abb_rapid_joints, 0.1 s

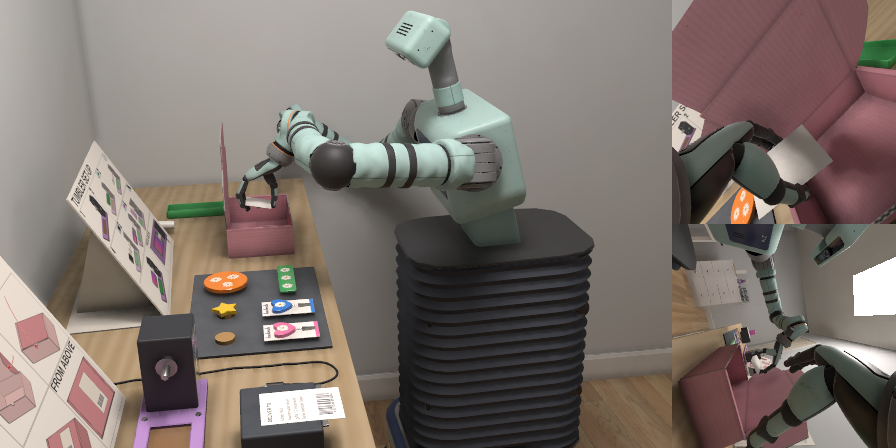R joints 26 50 18 111 145 -84 -54, 487 -247 147, 50 62 -60, -20 76 62, 81, tips 13 -10 103, 18 89 104, 3 90 105. L joints 105 44 -72 108 96 -109 122, 546 20 111, 0 1 -100, -100 -1 0, 46, tips 13 -9 105, 18 -69 105, 3 -67 105. Torso joints 145. Base. Camera 563 1688 690, -11 -93 -36, -99 13 -3
T_ROB_R: MoveAbsJ [26.2,49.6,17.9,110.9,145.0,-83.6,-54.1], vmax, fine, tool0;
T_ROB_R: g_MoveTo 80.6;
T_ROB_R: Set_thumb [12.6,-10.4,103.3];
T_ROB_R: Set_index [17.8,89.1,104.2];
T_ROB_R: Set_middle [3.4,89.7,105.3];
T_ROB_L: MoveAbsJ [105.2,43.9,-71.9,107.7,95.7,-109.0,122.2], vmax, fine, tool0;
T_ROB_L: g_MoveTo 46.3;
T_ROB_L: Set_thumb [12.8,-9.1,104.7];
T_ROB_L: Set_index [17.9,-69.2,105.2];
T_ROB_L: Set_middle [3.4,-66.9,104.9];
Set_torso [144.5];
Set_base [0.0,0.0,0.0];

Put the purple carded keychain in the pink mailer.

T_ROB_R: Set_thumb [12.6,-10.3,103.3];
T_ROB_R: Set_index [17.8,89.0,104.3];
T_ROB_R: Set_middle [3.4,89.6,105.3];
T_ROB_L: MoveAbsJ [104.8,39.6,-73.5,105.6,92.8,-108.5,125.0], vmax, fine, tool0;
T_ROB_L: g_MoveTo 43.6;
T_ROB_L: Set_thumb [12.6,-11.2,104.6];
T_ROB_L: Set_index [18.1,-67.1,105.3];
T_ROB_L: Set_middle [3.4,-67.0,104.9];
Set_base [0.1,-0.2,0.0];
